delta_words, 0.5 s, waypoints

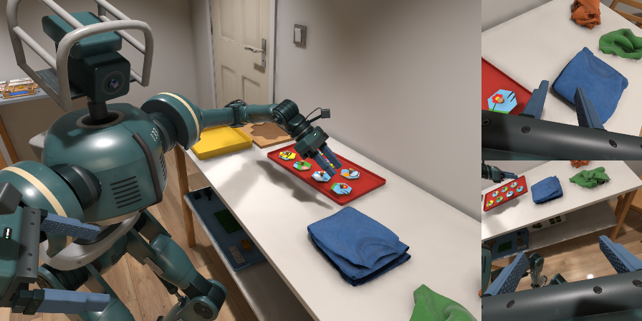R -203 329 307, 68 63 37, 42 9 -91, 110. L 251 493 795, 64 64 -44, -54 -3 -84, 41. Base. Camera 1409, -1 50 86, 100 3 0

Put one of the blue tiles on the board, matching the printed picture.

R right 0 L right 64 down 59 away 99 tipaway 1 ccw 24 tipright 1 B500500500
